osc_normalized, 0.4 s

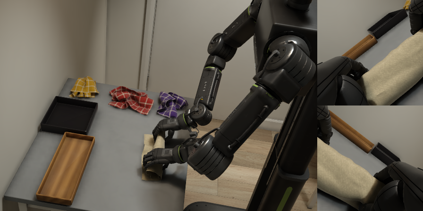R 383 -29 24, 28 13 -95, 96 1 28, 11, tips 12 25 104, 18 49 105, 4 47 104, -11 46 102, -24 44 91. L 379 95 24, 25 -12 -96, -97 -1 -25, 56, tips 13 -5 105, 18 -73 106, 3 -73 105, -10 -74 103, -23 -73 92. Base. Camera 336 1093 1111, 5 -78 -63, -98 -15 11

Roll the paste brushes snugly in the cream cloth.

[0.000, 0.000, 0.000, 0.000, 0.000, 0.000, 0.99, 0.000, 0.000, 0.000, 0.000, 0.000, 0.000, 0.000, 0.000, 0.000, 0.000, 0.000, 0.000, 0.000, 0.000, 0.000, 0.012, -0.004, 0.004, 0.009, -0.021, 0.001, 0.44, 0.000, -0.064, 0.000, 0.000, 0.092, 0.000, 0.000, 0.087, 0.001, 0.000, 0.091, -0.006, 0.000, 0.096, 0.003, 0.000, 0.000, 0.000]
